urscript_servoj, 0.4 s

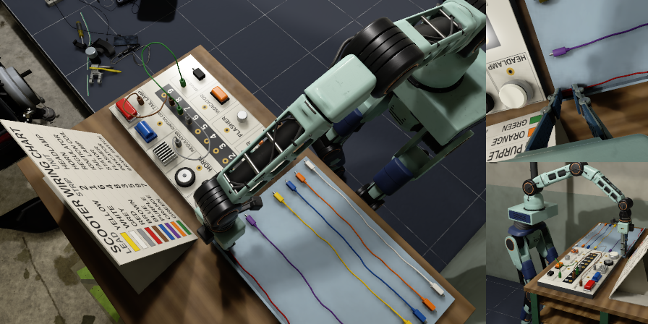R joints -10 62 -6 64 7 54 -8, 666 75 41, 1 0 -100, -20 98 0, 25. Torso joints 402. Base. Camera 729 269 945, -21 -35 -91, -87 50 1
servoj([-0.1720, 1.0781, -0.1065, 1.1211, 0.1183, 0.9341, -0.1452])
rq_move(209)
set_torso([0.402])
set_base([0.000, 0.000, 0.0000])

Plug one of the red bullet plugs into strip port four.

servoj([-0.1790, 0.9915, -0.1046, 1.3005, 0.1166, 0.8453, -0.1533])
rq_move(255)
